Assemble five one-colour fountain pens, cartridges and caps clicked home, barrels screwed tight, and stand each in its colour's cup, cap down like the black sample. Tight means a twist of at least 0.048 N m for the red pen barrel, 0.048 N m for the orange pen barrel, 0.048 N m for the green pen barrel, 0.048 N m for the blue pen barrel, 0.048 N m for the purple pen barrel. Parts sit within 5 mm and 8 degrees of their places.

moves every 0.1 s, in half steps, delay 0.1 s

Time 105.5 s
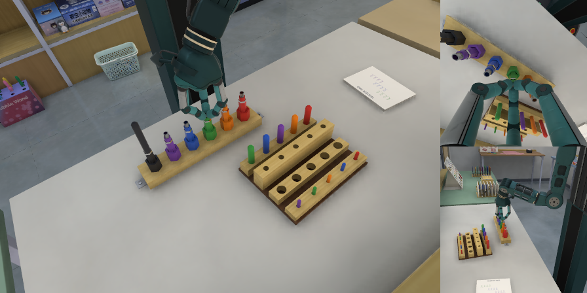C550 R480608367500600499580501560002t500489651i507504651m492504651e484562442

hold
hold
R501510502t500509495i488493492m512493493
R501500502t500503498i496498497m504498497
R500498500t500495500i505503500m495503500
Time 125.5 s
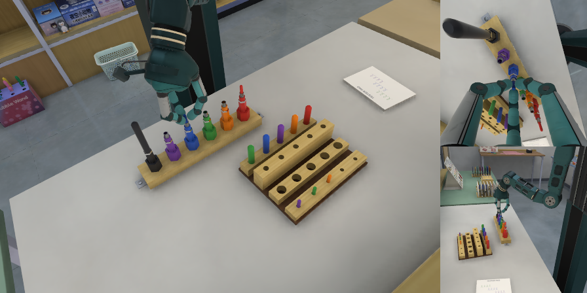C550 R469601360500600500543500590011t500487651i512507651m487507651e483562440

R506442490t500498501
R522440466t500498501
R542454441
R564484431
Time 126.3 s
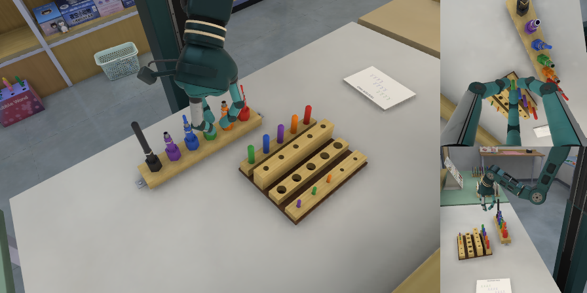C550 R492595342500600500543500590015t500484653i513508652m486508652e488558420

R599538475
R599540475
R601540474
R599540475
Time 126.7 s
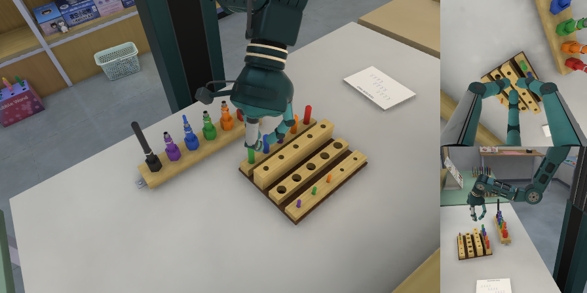C550 R513603337499600500543500590015t500484653i513508652m486508652e496555414

R597540476
R594538478
R586536481
R571536482
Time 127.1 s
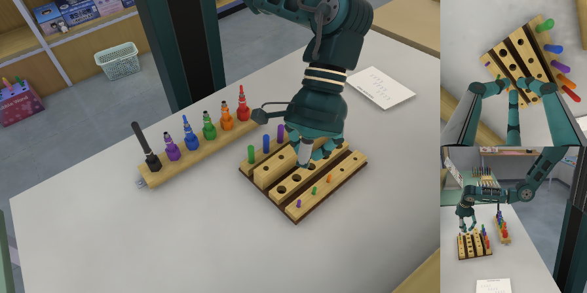C550 R533612333499600500543500590015t500484653i513508652m486508652e507548405

R552534486
R528522493
R509510499
R498504501
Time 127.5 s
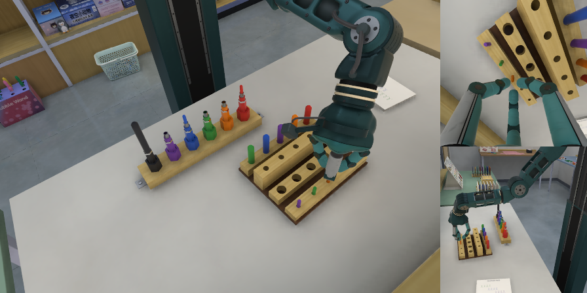C550 R541617331500600500543500590015t500484653i513508652m486508652e513543401

R497504502
hold
hold
hold
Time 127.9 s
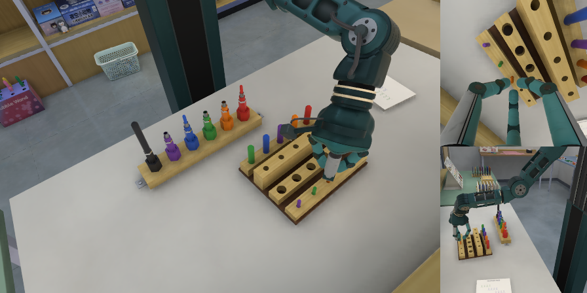C550 R540617331500600500543500590015t500484653i513508652m486508652e513544401

R501510497502500499500
R500520496
R500526496
R499528498t500503500i498499500m502499500
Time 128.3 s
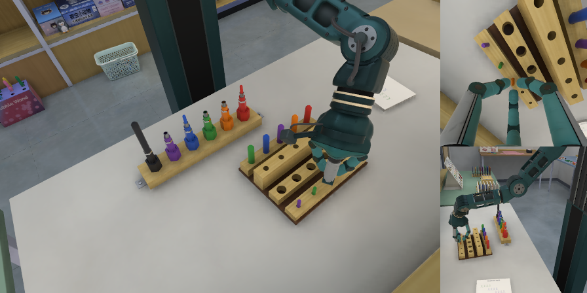C550 R540621330500600501543499590015t500484653i513508652m486508652e514542398

R500520500t500505500i496498500m504498500
R500510500t500505500m504498500
Rt500505500i496498500m504497500
Rt500505500i496498500m504497500
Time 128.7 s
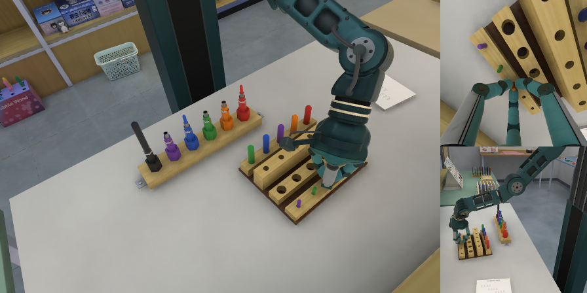C550 R540624330500600500543499590006t500490653i510506652m490506653e515540397

Rt500501500i496498500m501500500
Rt500506496i492496495m508495495
R500496500t500512492i485491489m516491489
R500472500t500518489i479488484m522487484
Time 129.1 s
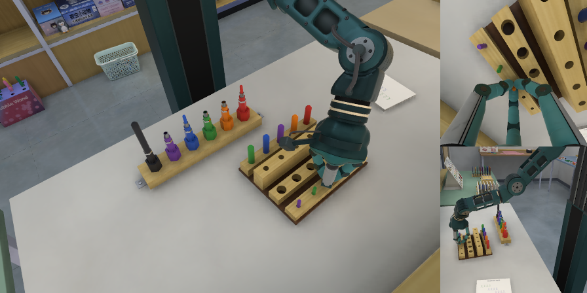C550 R540623330500600500543500590002t500491652i508505652m491505652e514541397

R496444505t500516491i480489486m521488485
R479432519
R458434536
R442446552
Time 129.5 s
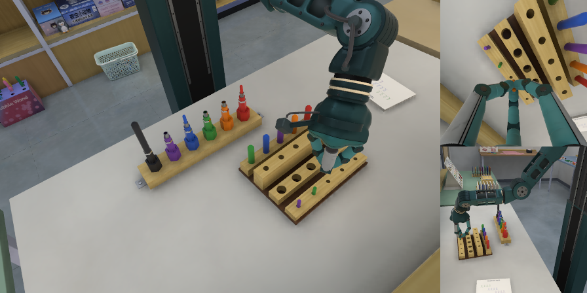C550 R536611334501600500543500590001t500492652i508504652m491505652e508549406

R431456561
R424468565
R421474567
R420476569
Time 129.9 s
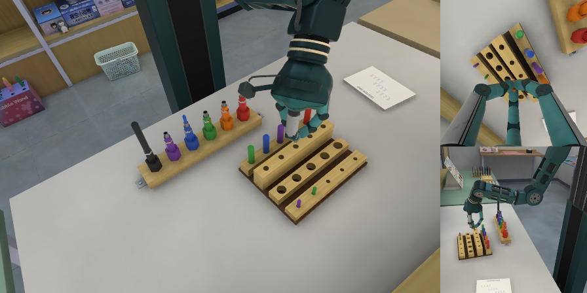C550 R521603347501600500543500590001t500492652i508504652m491505652e497557420

R420476569
R420476569
R420478569
R422480566
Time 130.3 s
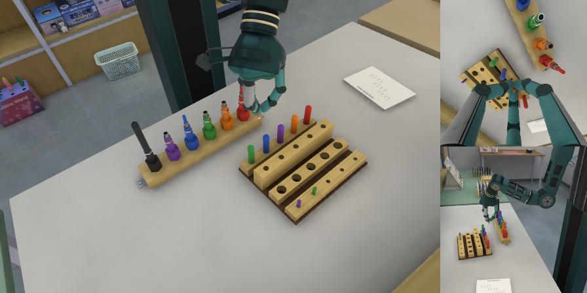C550 R504597362501600500543500590001t500492652i508504652m491505652e487562436

R429484562
R441492550
R457502537
R475506521
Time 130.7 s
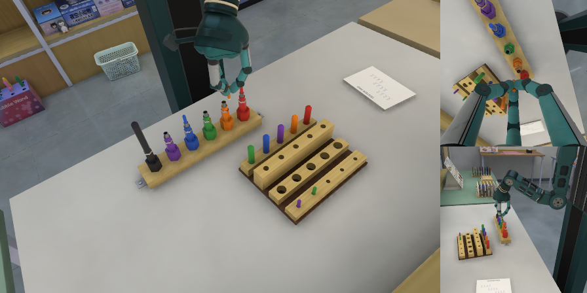C550 R491595373501600500543500590001t500492652i508504652m491505652e483562448

R491506508
hold
hold
hold
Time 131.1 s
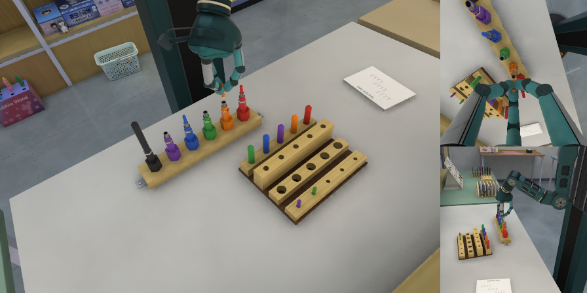C550 R490596374500600500543500590001t500492652i508504652m491505652e482562449

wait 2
R500502500
R500504500
R500508500
R500510500
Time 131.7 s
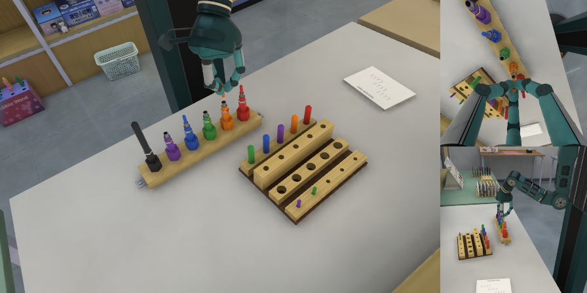C550 R490597374500600500543500590001t500492652i508504652m491505652e482562450

R500510500
R500510500
R500512500
R500512500
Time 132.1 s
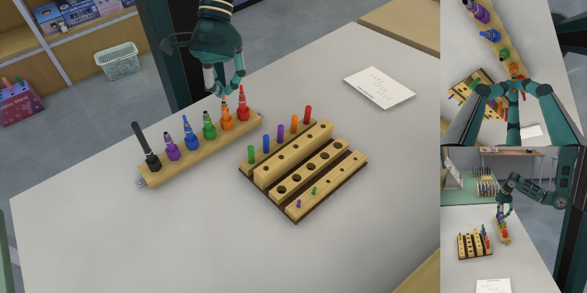C550 R490599374500600500543499590001t500492652i508504652m491505652e482562450

R500512500
R500512500
R500514500
R500516500500500500500
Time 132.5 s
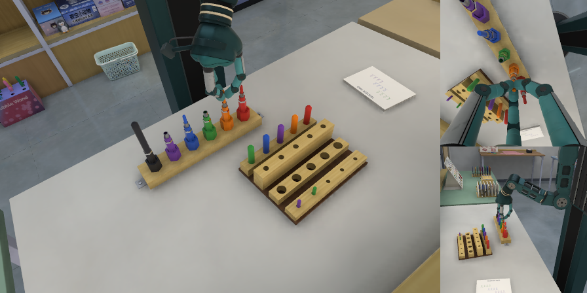C550 R490601374500600500543500590001t500492652i508504651m492505652e482562451

R500518500i480490486m521488485
R500516500i480490486
R499518503i480490487
R499522503i481490487
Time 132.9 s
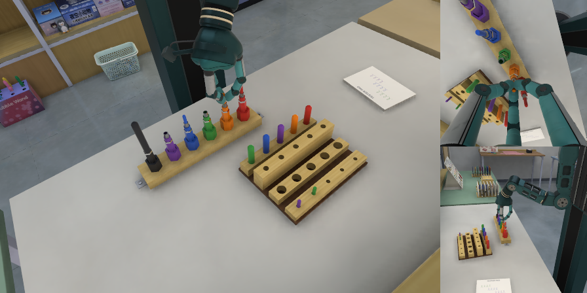C550 R490603373500600499543500590001t500492652i507504651m492505652e482562452

R499526503i481490487
R501500497500500500500
R500492500
R501498497500500500500
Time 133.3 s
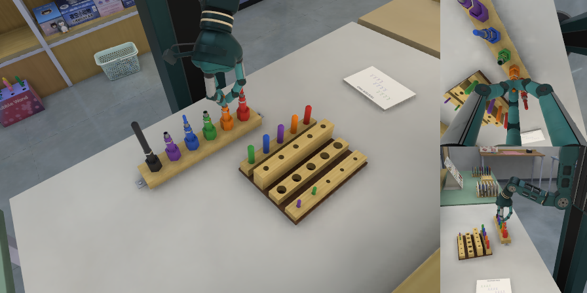C550 R490603373501600499543501590001t500492652i508504651m492505652e482562452

hold
hold
hold
hold
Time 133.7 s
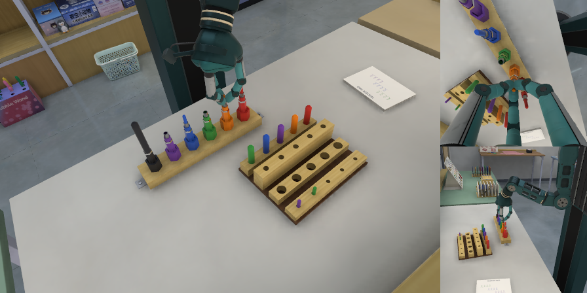C550 R490603373501600499543500590001t500492652i508504651m492505652e482562452

hold
R499500503501500502500t500508496i490494494m511494494
R499498503t500501500i499500500m501500500
R501498502503500501500t500499500i501500500m499500500
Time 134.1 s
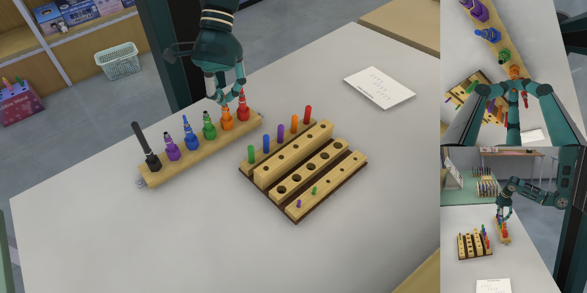C550 R490603374500600500543500590002t500492652i508505652m491505652e482562452

R500498500t500499499i501501499m499501499
Rt500498499i501501499m499501499
R500498500t500497499i502501499m498501499
R500494500t500496500i503502500m497502500
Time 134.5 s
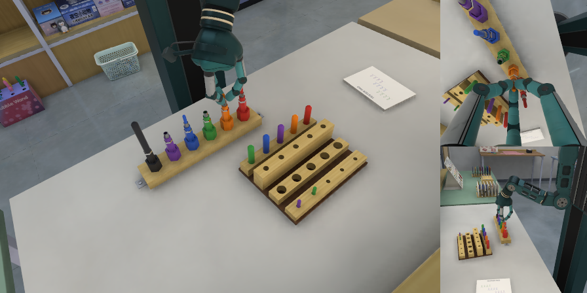C550 R490603374500600501543499590007t500489652i510506651m489506652e482562451

R500486500m498501500
R502464496t500497501i502501501m498501501
R506444490
R520442467i501501501
